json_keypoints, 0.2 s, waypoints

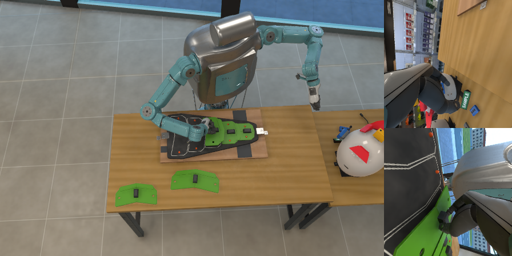R 307 -201 920, 25 55 -80, -91 40 0, 9, tips 15 31 124, 16 64 125, 6 45 62. L 470 368 1003, 26 51 -82, -79 61 12, 29, tips 15 -16 124, 15 -77 125, 6 -43 74. Base. Camera 1078 -681 2601, -44 20 -88, 45 89 -2
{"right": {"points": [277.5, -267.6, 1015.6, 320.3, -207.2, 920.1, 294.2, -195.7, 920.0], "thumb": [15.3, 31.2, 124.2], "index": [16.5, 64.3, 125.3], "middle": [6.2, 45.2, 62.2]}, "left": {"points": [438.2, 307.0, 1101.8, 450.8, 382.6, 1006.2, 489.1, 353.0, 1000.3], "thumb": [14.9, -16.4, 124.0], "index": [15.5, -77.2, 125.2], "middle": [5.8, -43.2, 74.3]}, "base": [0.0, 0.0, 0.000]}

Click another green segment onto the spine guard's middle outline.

{"right": {"points": [280.0, -267.9, 1006.8, 317.7, -205.7, 910.8, 299.5, -197.4, 911.2], "thumb": [17.4, 49.3, 117.4], "index": [18.6, 46.0, 119.2], "middle": [6.2, 45.2, 62.1]}, "left": {"points": [438.3, 307.1, 1101.8, 451.1, 382.5, 1006.3, 489.1, 353.2, 1000.4], "thumb": [15.0, -16.5, 124.0], "index": [15.5, -76.5, 125.2], "middle": [5.8, -43.3, 73.7]}, "base": [0.0, -0.1, 0.000]}
